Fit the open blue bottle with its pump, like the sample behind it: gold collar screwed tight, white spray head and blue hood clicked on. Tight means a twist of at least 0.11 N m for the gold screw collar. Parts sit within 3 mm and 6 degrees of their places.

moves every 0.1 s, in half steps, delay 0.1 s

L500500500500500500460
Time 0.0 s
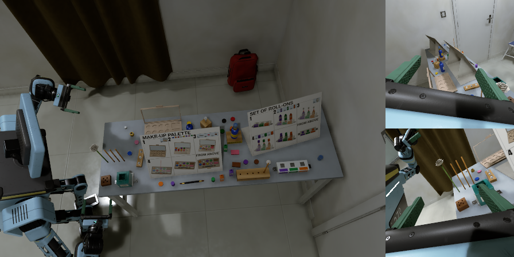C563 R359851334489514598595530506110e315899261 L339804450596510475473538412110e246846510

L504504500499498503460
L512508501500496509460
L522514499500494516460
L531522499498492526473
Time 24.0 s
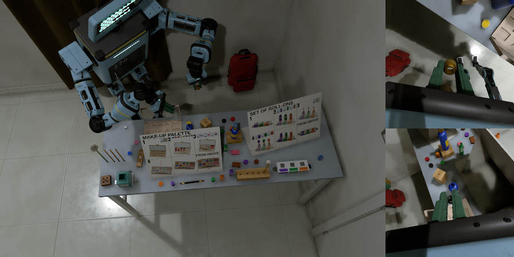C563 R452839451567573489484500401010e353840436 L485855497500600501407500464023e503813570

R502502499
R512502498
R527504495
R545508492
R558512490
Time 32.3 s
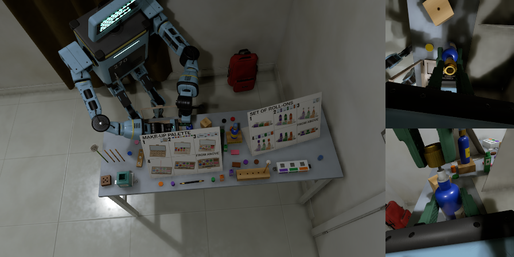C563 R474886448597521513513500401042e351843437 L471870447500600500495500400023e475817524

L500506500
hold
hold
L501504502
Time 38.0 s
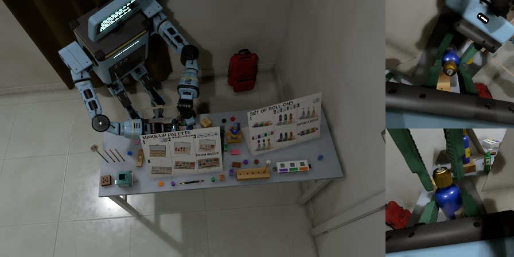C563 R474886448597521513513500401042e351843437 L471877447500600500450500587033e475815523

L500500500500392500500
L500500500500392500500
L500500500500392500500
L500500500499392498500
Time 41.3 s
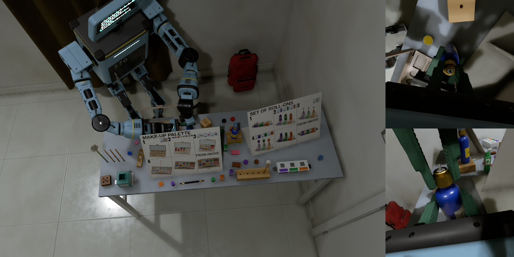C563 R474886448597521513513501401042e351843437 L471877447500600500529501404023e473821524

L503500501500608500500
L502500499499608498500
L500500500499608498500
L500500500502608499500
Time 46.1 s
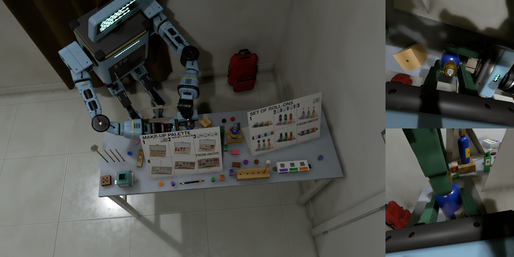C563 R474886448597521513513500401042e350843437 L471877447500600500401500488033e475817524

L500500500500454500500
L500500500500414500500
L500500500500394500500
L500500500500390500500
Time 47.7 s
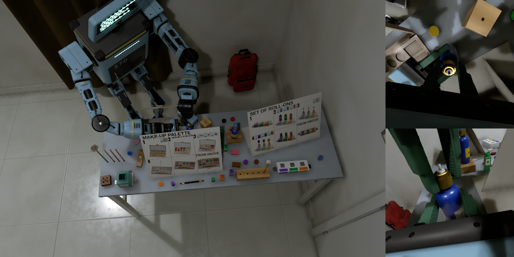C563 R474886448597521513513500401042e350843437 L471877447500600500576500435033e473822524

hold
hold
hold
L500500500500504500500
L500500500500528500500
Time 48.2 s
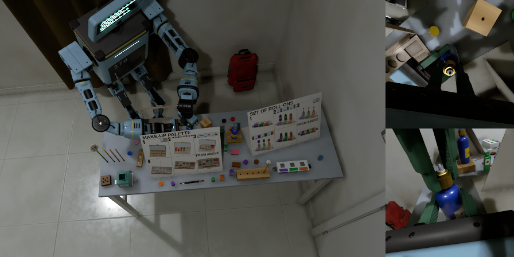C563 R474886448597521513513501401042e351843437 L471877447500600500575501434024e473821524

L500500500500556500490
L502500499500582500500
L502500499500600500500
L500500500500608500500
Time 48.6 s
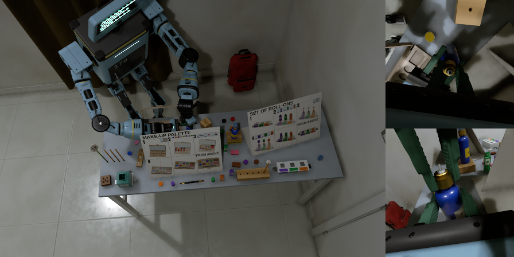C563 R474886448597521513513501401042e351843437 L471877447500600500545501411024e473820524

L500500500499610498500
L500500500500610500500
L502500499500610500500
L502500499500612500500
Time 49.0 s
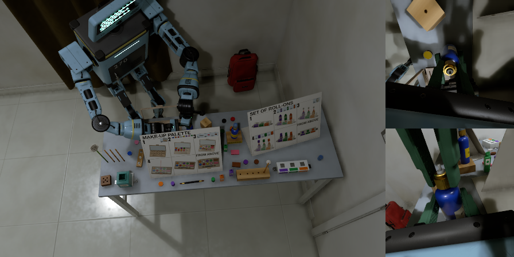C563 R474886448597521513513501401042e351843437 L471877447500600500465500406024e474819524

L502500499499610498500
L500500500499610498500
L500500500502610499500
L500500500502610499500
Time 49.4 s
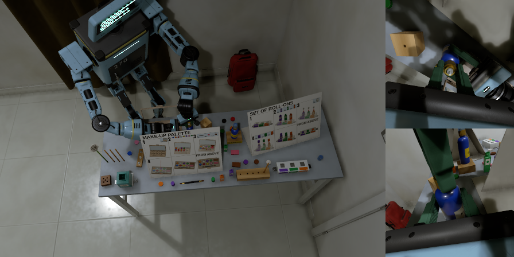C563 R474886448597520513513501401042e351843437 L471877447500600500407500463024e475817524

L502500499500610500500
L500502500500610500500
L501502502500608500500
L501500502500594500500
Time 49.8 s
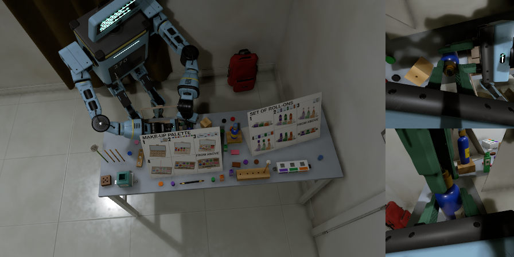C563 R474886448597520512513500401042e350844437 L471878447500600500415500552024e475815523

L503500501500574500500
L500500500500554500500
L499500498500540500500
L500500500500530500500
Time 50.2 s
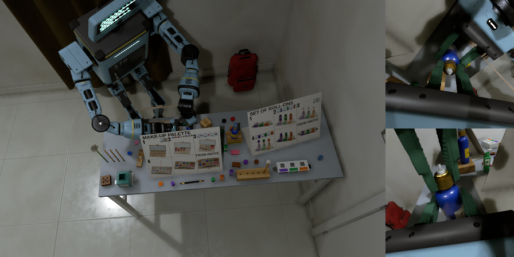C563 R474886448597520512512500401042e350844437 L471878447500600500447500585024e475814523

L500500500500520500500
L500500500500510500500
hold
hold
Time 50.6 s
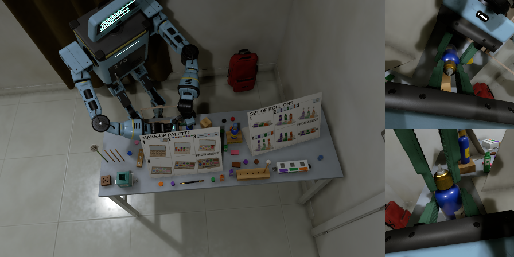C563 R474886448597520513513500401042e350843437 L471878447499600500462500592024e475814523

L500500500500514500500
L500500500500526500500
L500500500499518498500
L500500500500508500500
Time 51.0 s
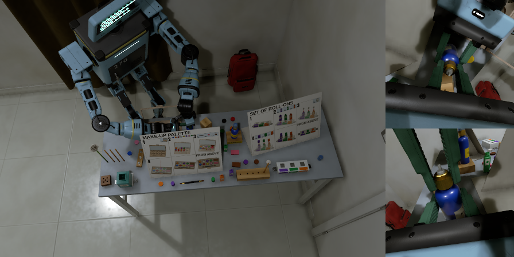C563 R474886448597521512512500401042e350844437 L471878447499600500470500596024e475814523

hold
hold
R499500503500498500525 L500500500500502500522
hold
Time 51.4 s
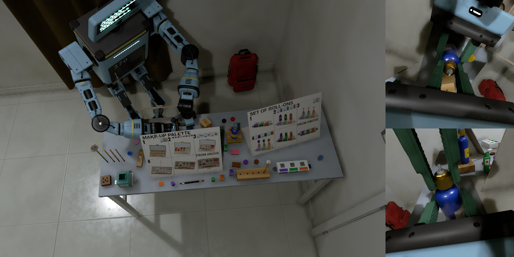C563 R474886448597520512512500401042e350844438 L471878447500600500473500596023e475814523

hold
hold
R497498499 L500498500
R483496498 L500482500
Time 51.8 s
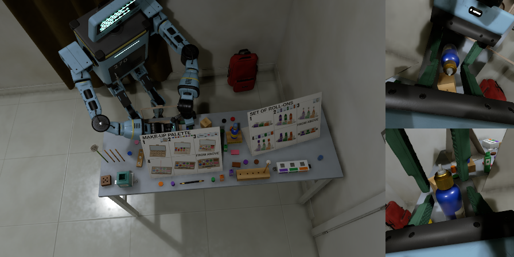C563 R474886448597520513513500401067e350843437 L471878447500600500474500597045e475814523

R464494496 L501460502
R443488494 L499434503500496500500e511476503
R427482496499500503500 L499418507500488500500
R425478504500502504500 L508422523500478500500
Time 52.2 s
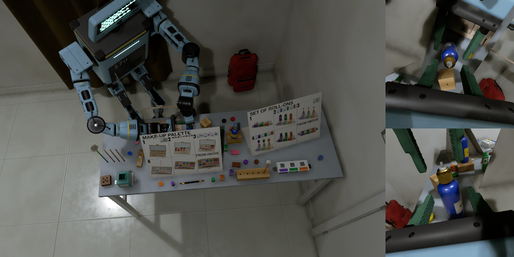C563 R467884447597521513513500401067e342845435 L471869447500600500473500596045e477810524

R430474510501502506474 L521436539499468503500
R437468509500502509500 L528450548497464504500
R444458505498502510500 L532458551497462504500
R451452501498502513500 L533466553497462504500
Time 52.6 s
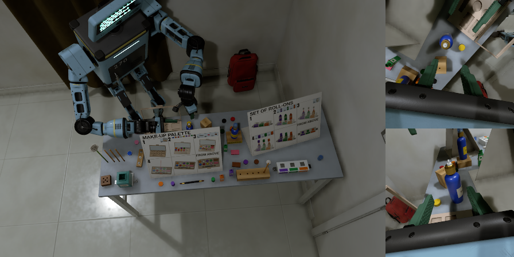C563 R451878448596526511512501401067e322854442 L475854454499600498453501588045e485805531

R459444499499502514500e464490496 L533466550496462505500
R466438500500502513500e477482487 L534466552496462505500
R470434500500504513500e486478482 L535464554497464504500
R472434499499504514500 L536466555496464505500
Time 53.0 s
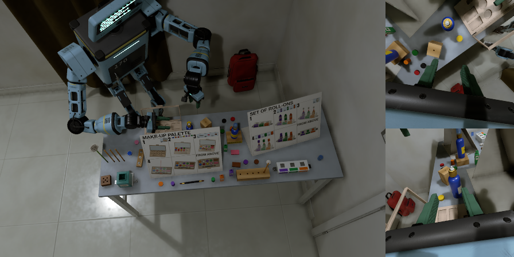C563 R441866448593535509510500400041e313854443 L482847466497600494429502571045e494803544

R473434496499502514500 L539468556494462506500
R473434492500502513500 L540472558494462506500
R474434485500504513500 L540470558493464504500
R475436479501506515500 L541472560492464502500
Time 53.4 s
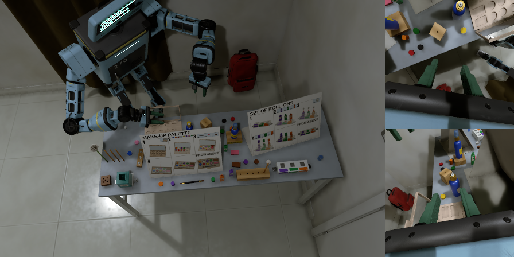C563 R435852447589545507507500400041e312847437 L490839478496599489412502548045e501802559

R476436472500506513500 L545472562492464502500
R478440464500508513500 L547474563490464503500
R482442458500508513500 L548476565489464501500
R485448454500508513500 L548476565489464501500
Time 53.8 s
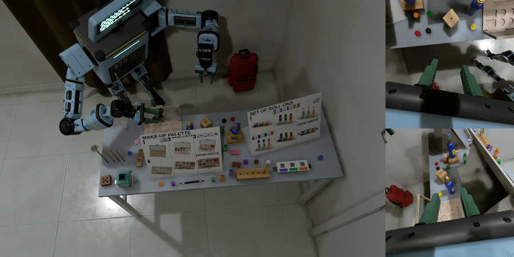C563 R430838441584554502502501400041e313838431 L499833492498598481402503522045e505801576

R485450447499510512500 L549478567489464501500
R486452444501512511500 L549478567488466499500
R488454443501512511500 L550480569488466499500
R488454443500510509500 L550480569488464499500
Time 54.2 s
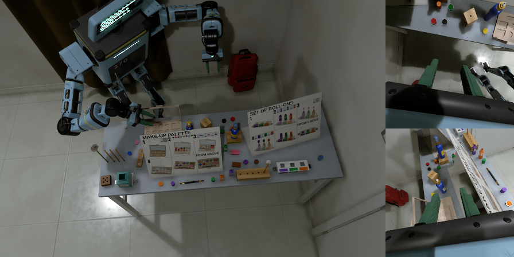C563 R426827429579562496494501400041e315829426 L510828507505596473400503494045e505800595

R489456445500510509500 L551480570487464498500
R489464454500510509500 L549482571487464498500
R492474468499506507500 L549484571486464496500
R498488483 L547484572488466495500
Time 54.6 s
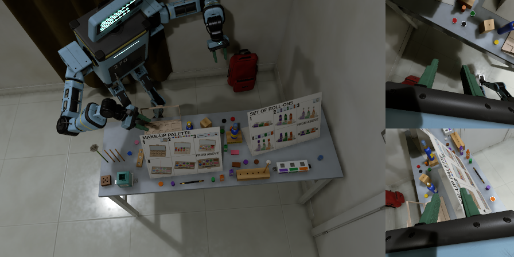C563 R424818418574567491487501401041e318822423 L521824523515593466406503467045e501798613

R499496494500502500500 L547484572490466494500
L548486574489464492500
R500500500 L547488575488464490500
L545490576488466490500
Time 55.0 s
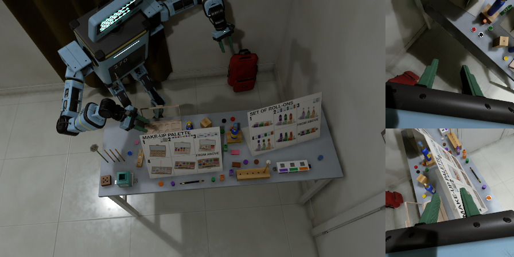C563 R424816416573568489485501401041e319821423 L531820539529589464418503442045e493796628

L547490575488466490500
L545490576491466491500
L545490576491466491500e464496542
L543490572490466490500
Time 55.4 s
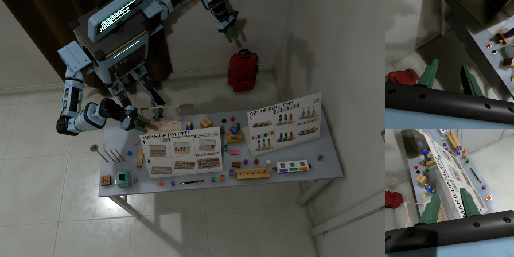C563 R424816416573568489485501401041e319821423 L541818556544583466436503423045e484792641

L538490568490470490500
L528496553493478495500
L521496534495484496500
L510498515
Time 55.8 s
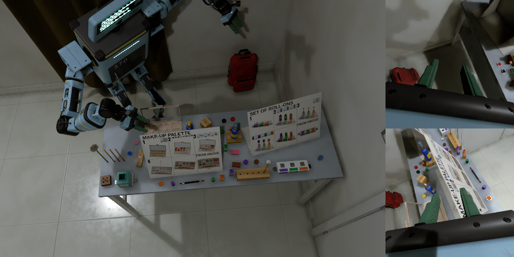C563 R424816416573568489485500401041e319821423 L549816571556578472455500411045e476792648

hold
hold
hold
B501502497
B503506492
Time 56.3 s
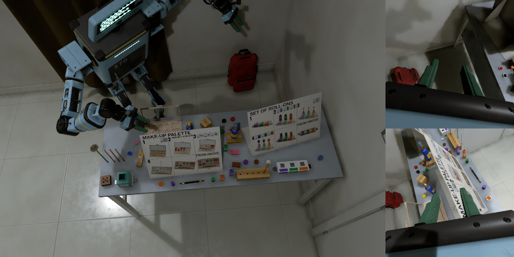C563 R424816416573568489485500401041e319821423 L550816573558577473458500409045e476791649

B505511485
B507516479
B509520474
B511523469
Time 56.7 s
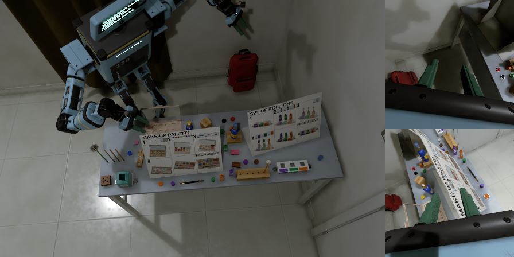C563 R422816414572568485479500402041e318821428 L558816563556577470452500412045e489791644

B513526465
B515530461
B516532457
B517534454
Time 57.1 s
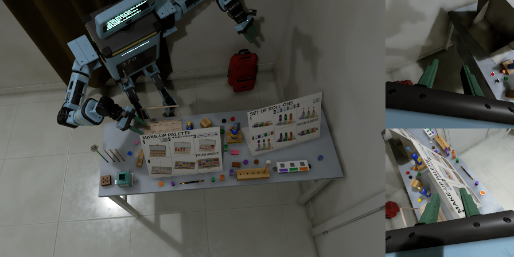C563 R419816412570568476468500405041e317821438 L572816544552577463442500418045e512791632

B518535452
B519536451
B519537451
B518536452
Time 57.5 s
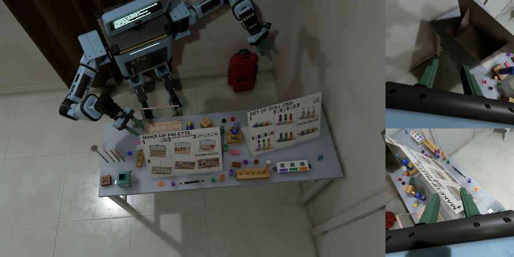C563 R415816410566568468455500410041e318821447 L584816520547577457432500427045e533791618

B518535452
B517534454
B516532457
B515529460
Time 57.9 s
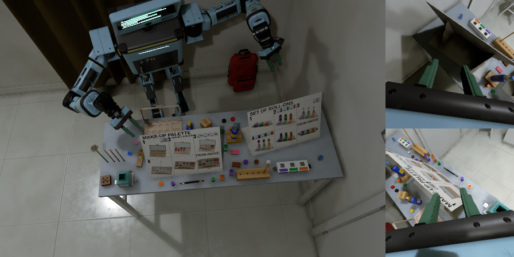C563 R411816408561568458443500418041e320821459 L594816493540577450422500437045e558791597

B513527464
B511524468
B510520473
B508516479
